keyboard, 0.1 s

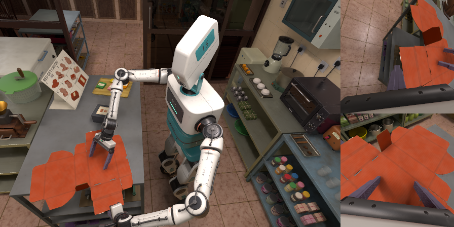R -339 1054 592, -31 85 -42, -81 0 59, 120. L -209 1086 315, -44 80 41, -30 -56 77, 0. Base. Camera 1073, 7 71 70, 100 -9 0

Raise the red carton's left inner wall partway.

-
